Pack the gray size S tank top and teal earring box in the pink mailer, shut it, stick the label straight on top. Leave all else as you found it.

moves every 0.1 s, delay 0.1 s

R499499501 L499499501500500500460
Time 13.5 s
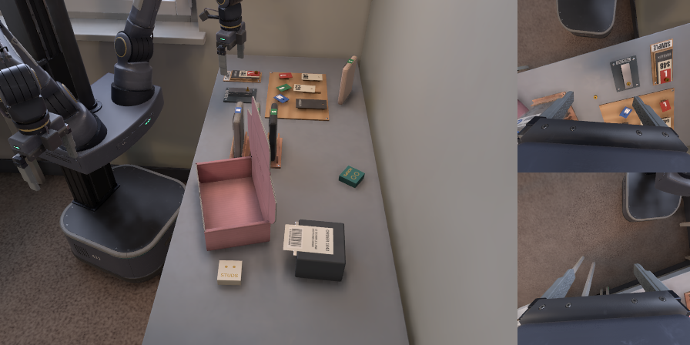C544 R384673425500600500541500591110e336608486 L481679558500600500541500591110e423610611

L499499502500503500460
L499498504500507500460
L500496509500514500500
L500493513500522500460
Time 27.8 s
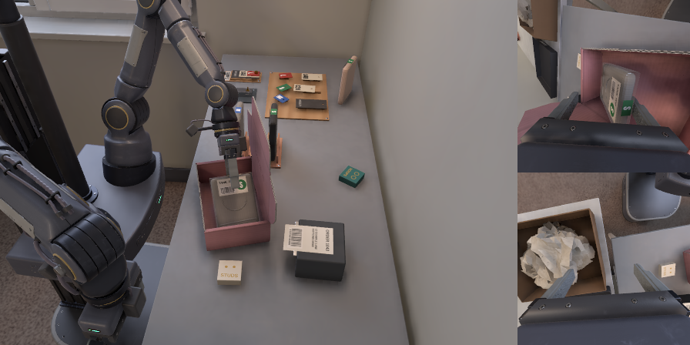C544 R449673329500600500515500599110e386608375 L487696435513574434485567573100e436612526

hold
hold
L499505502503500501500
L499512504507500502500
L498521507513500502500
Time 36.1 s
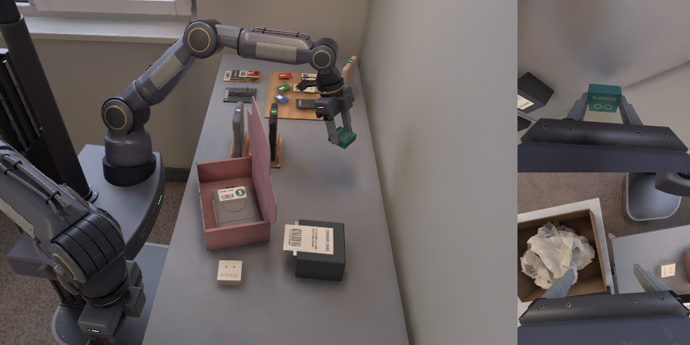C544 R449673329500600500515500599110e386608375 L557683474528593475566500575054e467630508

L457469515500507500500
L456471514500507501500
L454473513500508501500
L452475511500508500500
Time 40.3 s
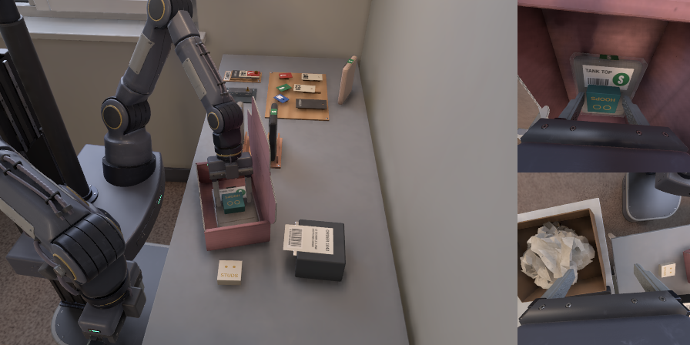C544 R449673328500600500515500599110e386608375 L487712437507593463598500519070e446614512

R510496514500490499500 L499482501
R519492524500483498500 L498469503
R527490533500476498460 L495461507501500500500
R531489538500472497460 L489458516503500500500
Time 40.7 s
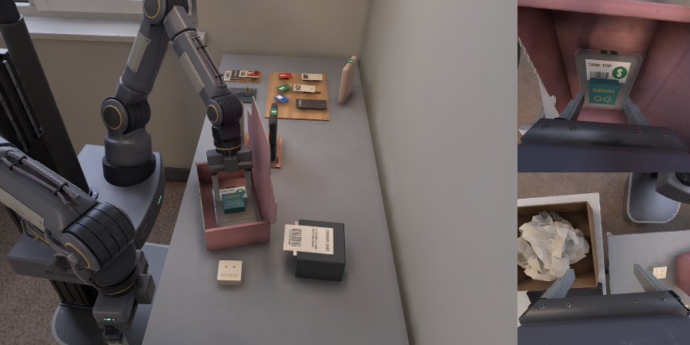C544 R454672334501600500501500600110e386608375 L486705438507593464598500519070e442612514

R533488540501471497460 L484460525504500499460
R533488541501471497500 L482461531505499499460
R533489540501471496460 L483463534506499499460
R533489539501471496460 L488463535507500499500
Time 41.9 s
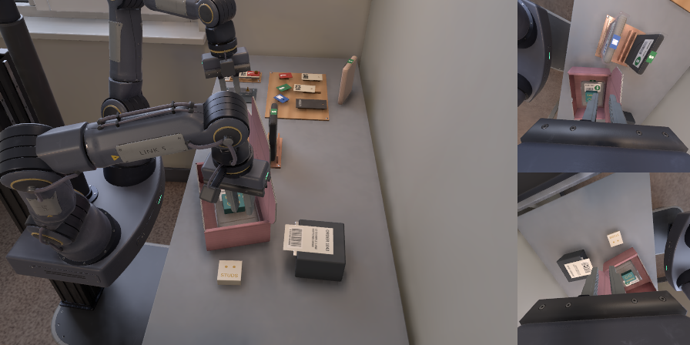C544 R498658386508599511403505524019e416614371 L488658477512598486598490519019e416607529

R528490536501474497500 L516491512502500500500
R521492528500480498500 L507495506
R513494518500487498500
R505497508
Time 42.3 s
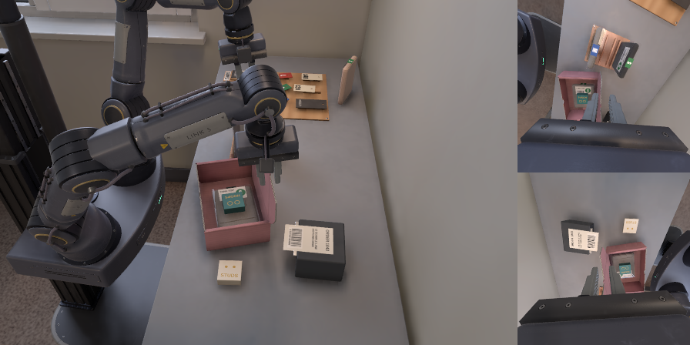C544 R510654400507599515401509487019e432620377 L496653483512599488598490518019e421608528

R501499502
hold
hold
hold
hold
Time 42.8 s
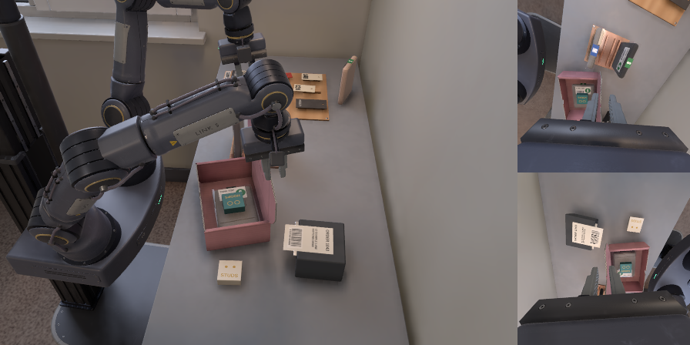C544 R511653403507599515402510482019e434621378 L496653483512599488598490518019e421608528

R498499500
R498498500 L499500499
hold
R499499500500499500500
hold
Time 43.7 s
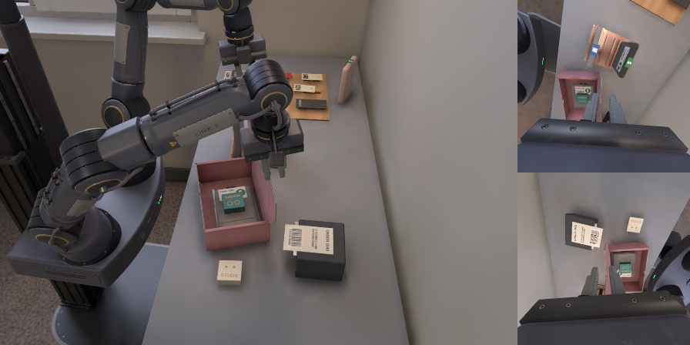C544 R511654402507599515402510482019e434621378 L496654483512599488598490518019e421608527

R499521500e500520499 L499521501e500520500
R499520500e500520500 L499520500e500520500
R499516500e501521501 L499516500e501520500
R498508500e502514501 L499508500e501513500
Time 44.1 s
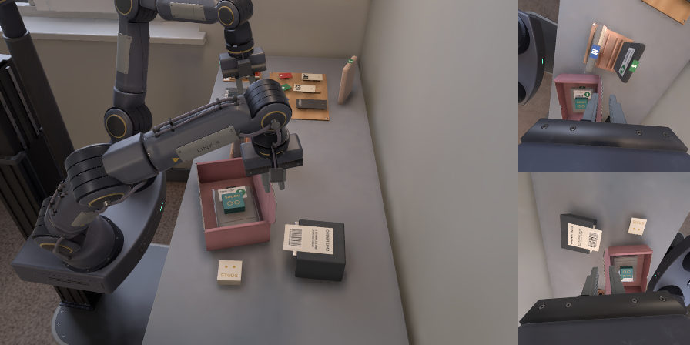C544 R511663402507599515402510482019e434629377 L496663483512599488598490518019e421615528

hold
hold
hold
hold
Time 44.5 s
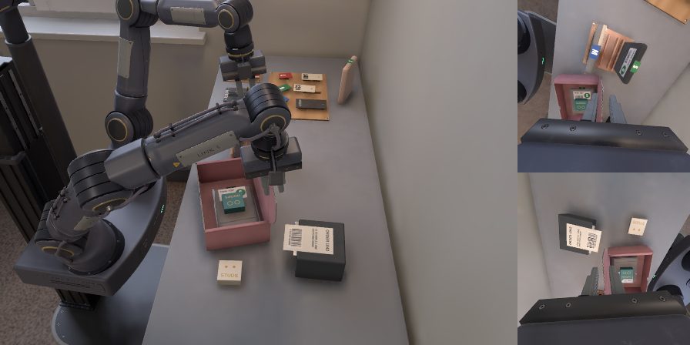C544 R511664402507599515402510482019e434632377 L496664483512599488598490518019e421619528

R500505501500500503500 L499505499499499503500
R500511502499500506494 L499511498499499506494
R500517502498500507500 L500517497499499507500
R500520502499500506500 L499520497499499506500
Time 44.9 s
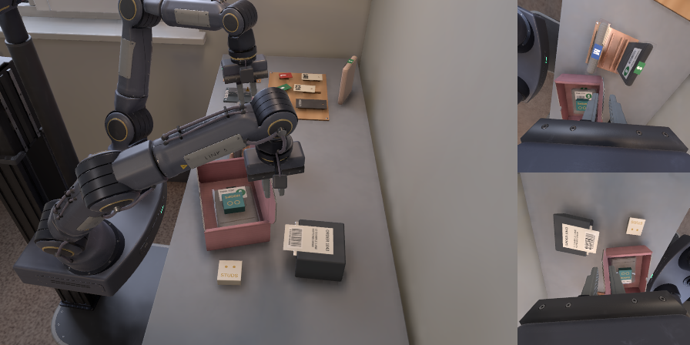C544 R511667403502599514402504482019e437634378 L496668482507599488598496519019e423619527

R499519502 L499519497
R498515502 L499515497
R498507501
L499502500
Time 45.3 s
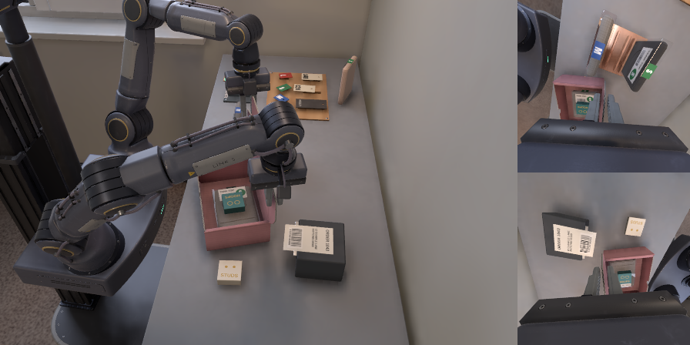C544 R511675404497599514402500482013e439635378 L496675481503599487598500520013e425619526

R499500500
R499500500499500500496 L499500500500500500496
L499499500
R499499501500500500496 L499499500499500500496
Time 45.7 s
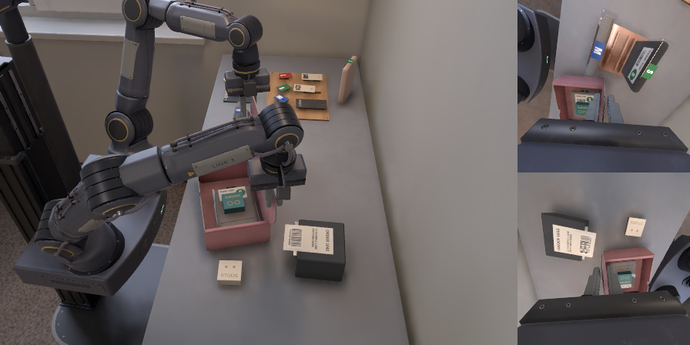C544 R511675403497599513402500482013e439635377 L496675481503599487598500520013e425619526

L499499500500500500497
R499499500500500500497
hold
R499500500 L499500500500500500497
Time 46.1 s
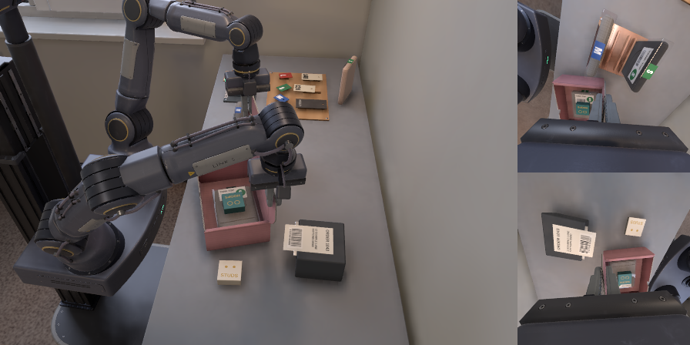C544 R511675404497599513402500482008e439635378 L496675481503599487598500520003e425619526

hold
R499500500500500500497
hold
L499500500499500500504
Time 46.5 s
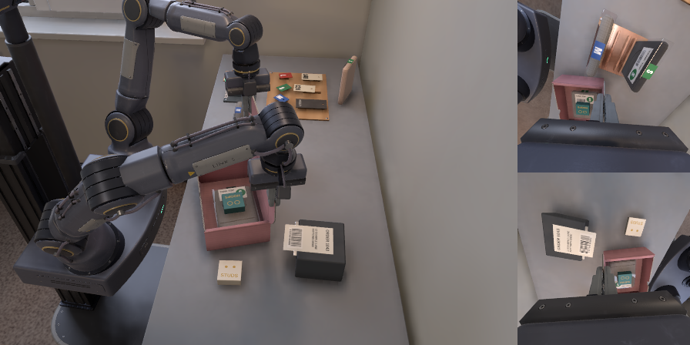C544 R511675404497599513402500482002e439635378 L496675481503599487598500520002e425619526

R499500500500500500504
hold
hold
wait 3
R497500500500504500500 L497500499499496500500
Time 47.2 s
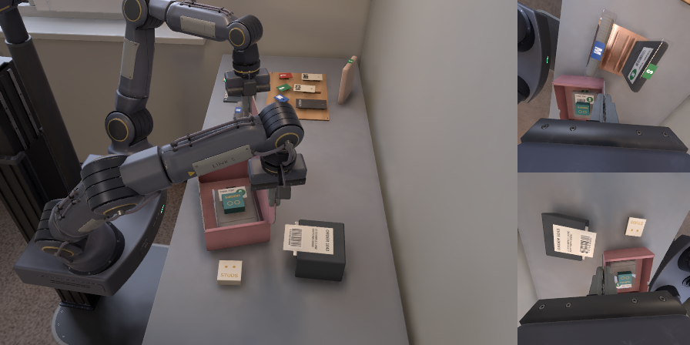C544 R511675404497599513402500482002e439635378 L496675481503599487598500520002e425619526

R495500500500510500500 L495500499499490500500
R491500500500518500500 L492500497500481500500
R488500501500526500500 L490500495499474500500
R487500502500530500500 L489500494499470500500
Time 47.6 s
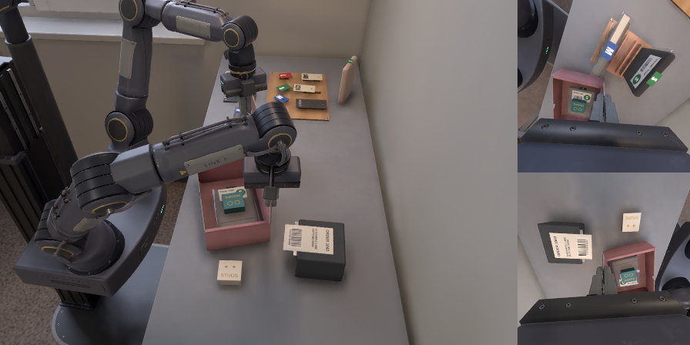C544 R509675403501599514400500502002e435633377 L494675480506599488592500540002e423619527

R487500504500531500500 L489499492499469500500
R488500505500531501500 L490499491500469500500
R488500506500531501500 L491499490500468500500
R489500508500531500500 L492499489499469500500
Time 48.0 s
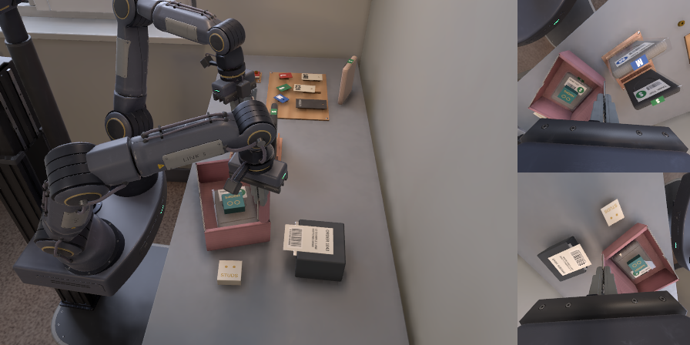C544 R504675405507599512412500547002e426628376 L489675477511599492564499577002e419618527

R490500509500531500500 L493500488499469500500
R491500510500532500500 L495499487500468500500
R492500510500531500500 L497499487500469500500
R493500511500531500500 L498499487499468500500
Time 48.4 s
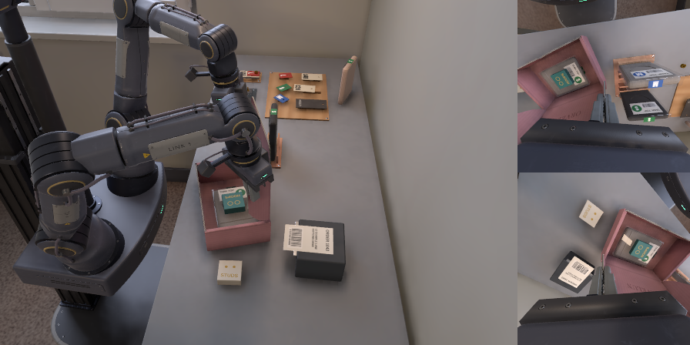C544 R500675408512599508443500582002e420624378 L487675472514599498522499598002e420618526

R494500511500530500500 L498500487499470499500
R492502509502524496500 L496502489500476496500
R490504505503517492500 L492504491500484491500
R486507501503509487500 L487506493501492487500
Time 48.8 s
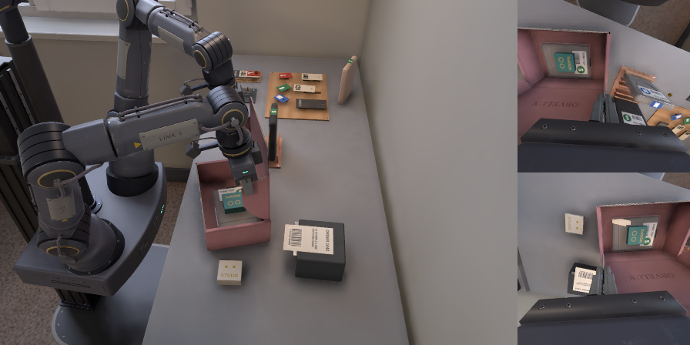C544 R498675412516599504476500597002e415621381 L486676468516599503484500599002e422618522

R485509498503503484500 L485509495503498484500
R484511497503500483500 L484511496503500482500
R484512496504500482500 L484512496503501482500
R485512497503500483500 L485512497503501482500
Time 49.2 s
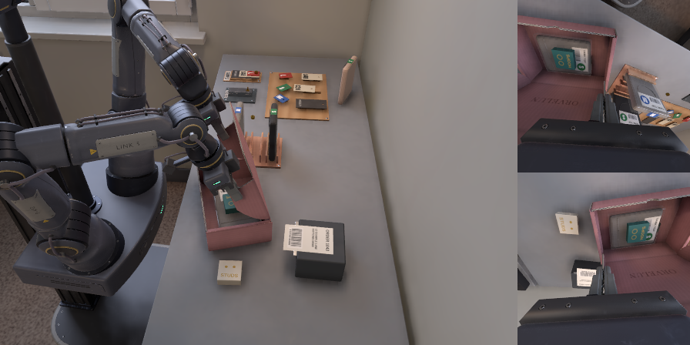C544 R491680412542590508484499599002e397619377 L480680466542590509477501597002e415617526

R487513497503500482500 L486513497503500482500
R488514498503500483500 L487514498503500482500
R489514497503500483500 L488515498503500483500
R491514497503501483500 L489516498503500483500
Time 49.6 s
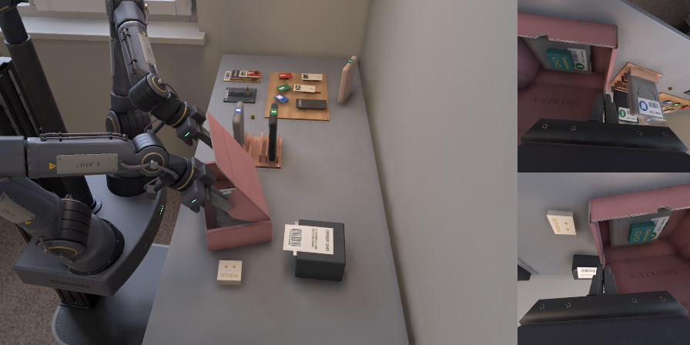C544 R485686410565575513483498599002e379619375 L475686465565575513478502598002e413617528

R492514498503501484500 L490516499503500484500
R495510499502501488500 L493512500502499488500
R496507501502500492500 L496508500501499492500
R497503501 L498504500500500496500
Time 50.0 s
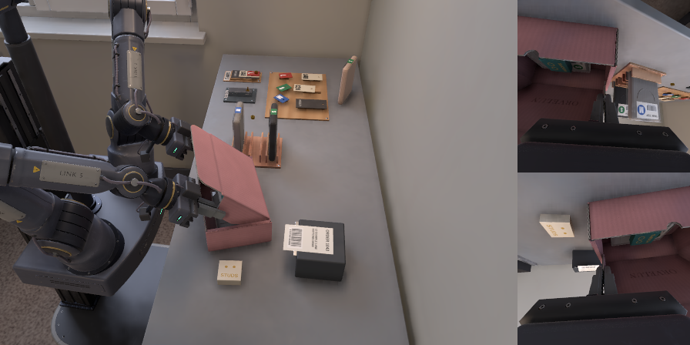C544 R482692410580558515483498598002e371620378 L471692464579559516478502598002e416616521

R499501502
hold
hold
R500501501500500501513
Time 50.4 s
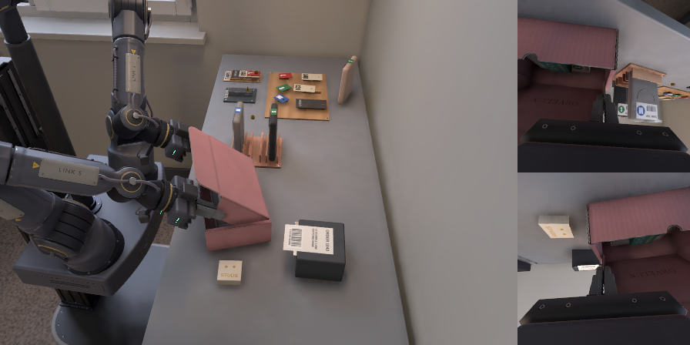C544 R482692410581557516483498598002e370619380 L471692464580557516478503598002e417616519

hold
hold
hold
hold
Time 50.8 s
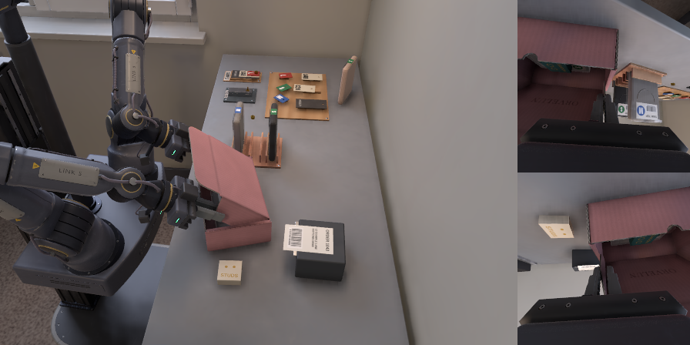C544 R482692410581557516483498598015e370619380 L471692464580557516478503598002e417616519

hold
R498499500
R493495499
R487490497499500500500
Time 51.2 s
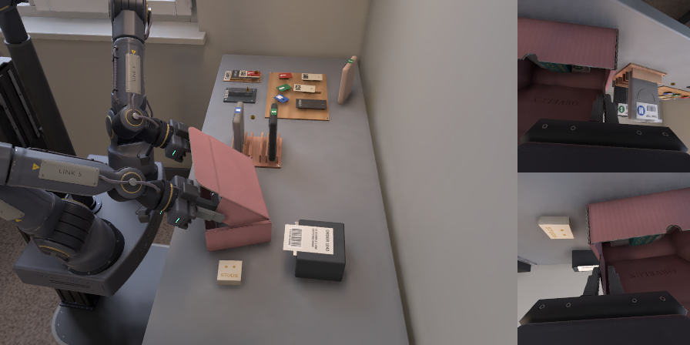C544 R481692410580557516483497598015e370620379 L471692464580557516478502598002e417616519

R483489492498500504500
R481489487498499508500
R483492483497498512500
R484494480495497517485
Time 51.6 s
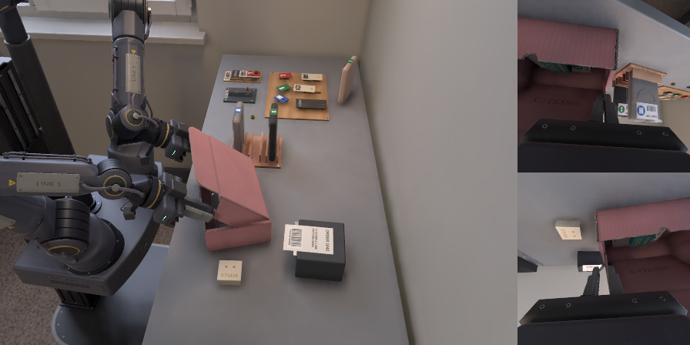C544 R474687405576564515482498598015e361625373 L471692464580557516478502598002e417616519

R485489491496497517500
R485481508498497514500
R484473522500497512500
R483467532502497512500
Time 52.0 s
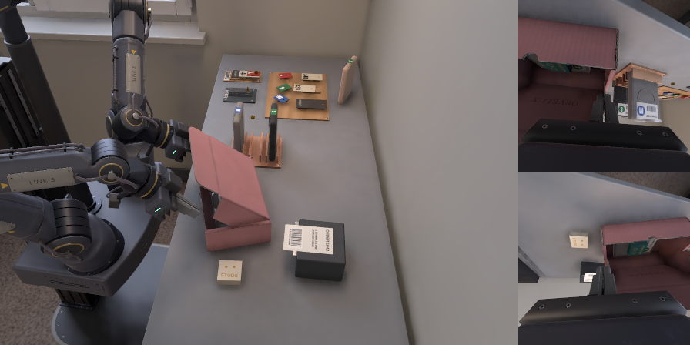C544 R468681404558580515478498598000e360627369 L471692464580557517478502598002e417616519

R484465538503497514500
R487465542504497517500
R495469543504496518500
R503474543504496517500
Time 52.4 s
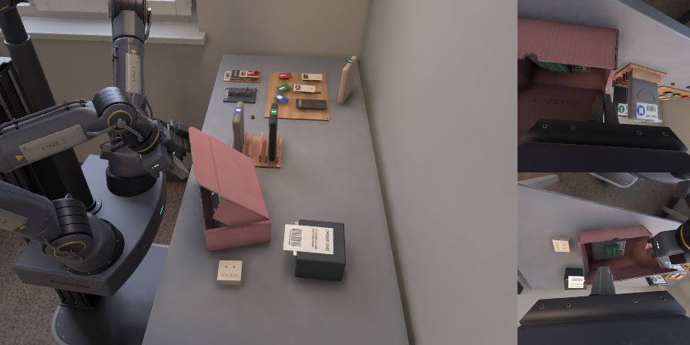C544 R461666420539590521475488596000e369624369 L471692464580557517478502598002e417616519

R507485536503497513500
R507498524502499507500
R504507514501499503500
R501511506
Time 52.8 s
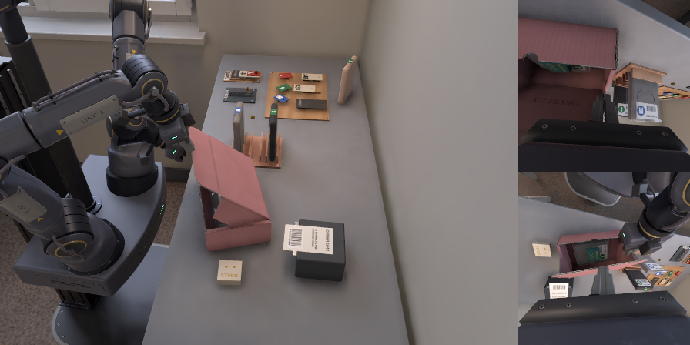C544 R464662433522594526474480595000e385619376 L471692464580557517478502598002e417616519

R499509502500500500500
hold
hold
L499500501499500500513
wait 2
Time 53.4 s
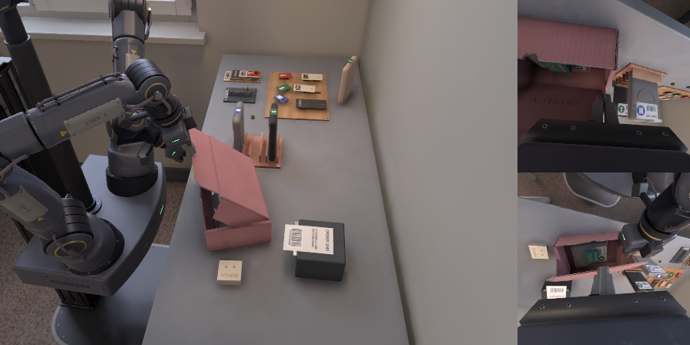C544 R464664434522594526474480594000e386618376 L471692464580557517478502598002e417616519

hold
L499499500500500500500
L495496499
L489492498
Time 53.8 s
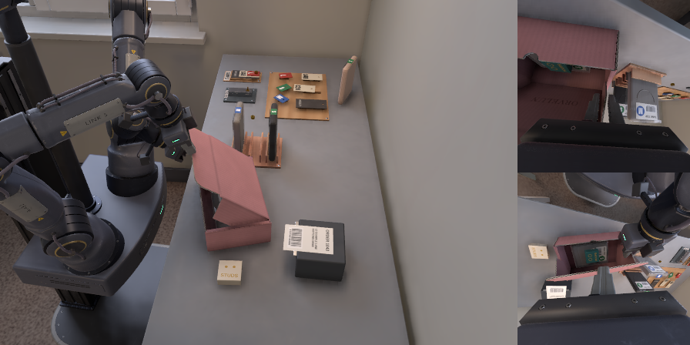C544 R464665434522594526474480594000e386618376 L471692464580557517478503598015e417616519

L481489499499500503500
L476488503499500508500
L474490508499501514500
L476494512498501518500
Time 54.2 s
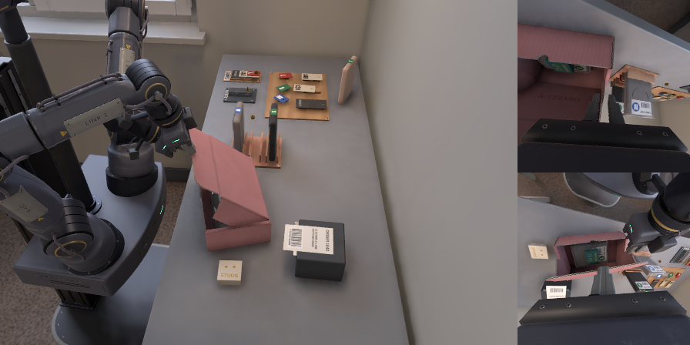C544 R464665434522594526474480594000e386618376 L464688464577562516478502598015e414617524

L486494513497504519500
L501492511496508517500
L514489510495511517500
L523487511494514517500
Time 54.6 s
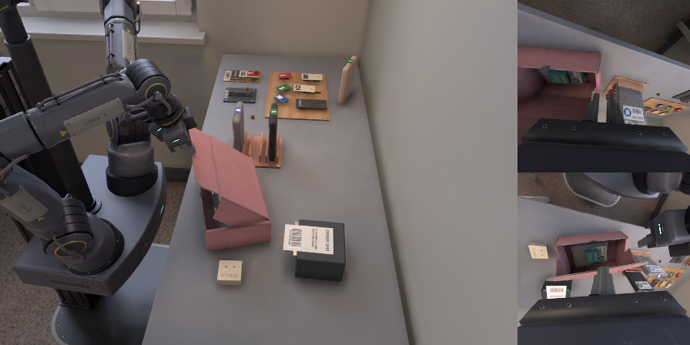C544 R464665434522594526474480594000e386618376 L458685469559580508485501599015e405621538

L527488513494515517500
L529489514494516517500
L529491512494515515500
L528492511494514514540
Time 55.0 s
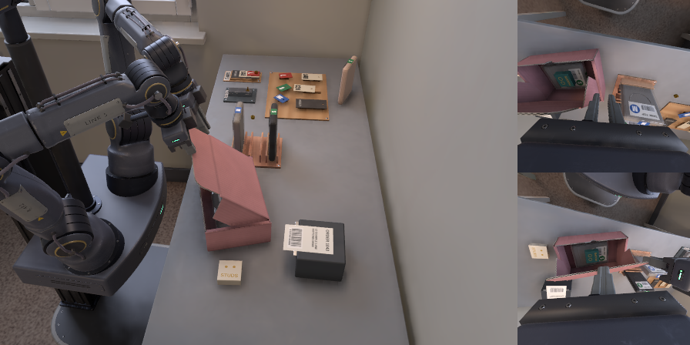C544 R464665434522594526474480595000e386618376 L469680474535593490505509599015e400623541

L524491499494511511540
L519488482494507506540
L519493468494505504540
L522503459494504503540
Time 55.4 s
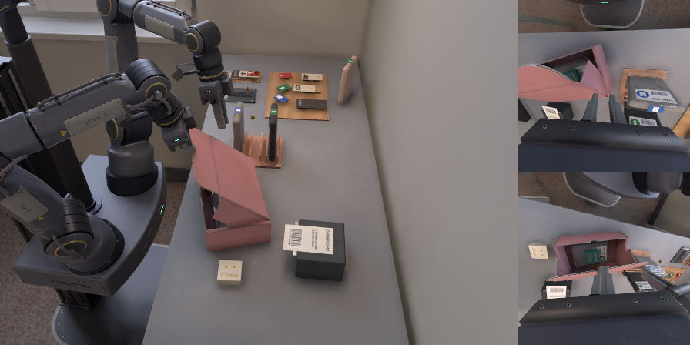C544 R464665434522594526474480595000e386618376 L480676473517596476518521596026e407619534

L525513455493504503540
L524519457492504503540
L524522457492503503540
L524523457492503503540
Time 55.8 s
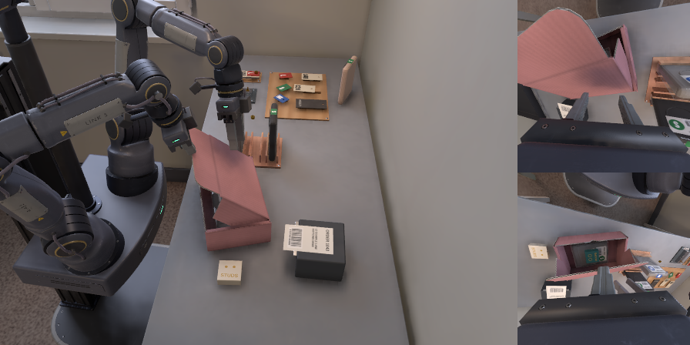C544 R464665434522594526474480594000e386618376 L491680455510593465523532592056e422617521

L523522457491504504539
L522520459491505504500e535511471
L516518467492504503500
L508517475494502502500
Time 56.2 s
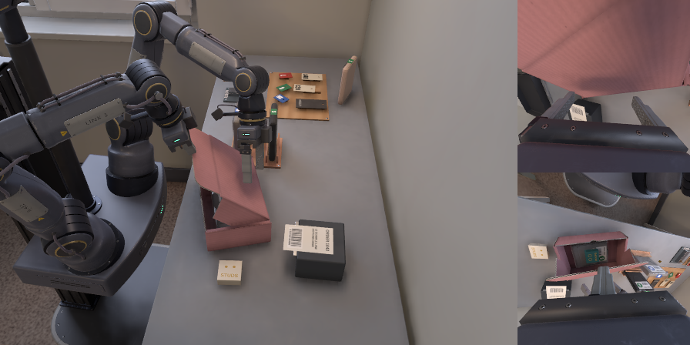C544 R464665434522594526474480594000e386618376 L501690437502589454525544586109e438621508

L501514487
L495512496
L495509500
hold
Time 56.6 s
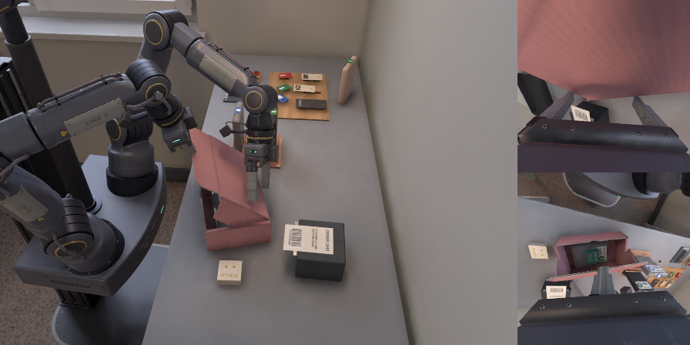C544 R464665434522594526474480594000e386618376 L503696430499586449526549583109e443623504

hold
hold
R496506501501500493500 L496502500499501501500
R492512501503501487500
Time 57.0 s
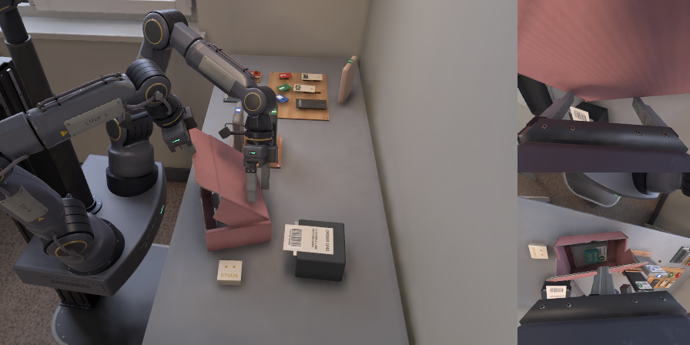C544 R464665434522594526474480594000e386618376 L503697430500586450527549583109e443623504

R489518501504501484500 L496502500500500501500
R490522500503500484500 L497502500501500501500
R493526500503500486500 L497503499501500501500
R497528501503500488500 L497503499501500501500
